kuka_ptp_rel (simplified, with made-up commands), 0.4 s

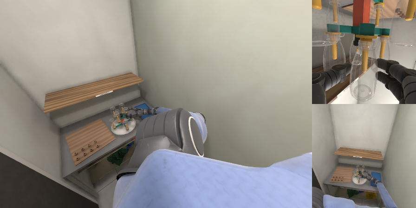R joints -32 47 25 78 -13 51 -46, 558 -814 1007, 94 33 8, -33 94 0, 48, tips 0 -36 177, 15 33 178, -15 36 178. Torso joints 931. Base. Head -77 38. Camera 71 -96 1759, 18 -76 -62, -97 -23 0

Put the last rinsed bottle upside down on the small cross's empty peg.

PTP_REL {A1 0.52, A2 -0.01, A3 -0.66, A4 -0.76, A5 0.08, A6 0.42, A7 -0.28}
GRIP(33.4)
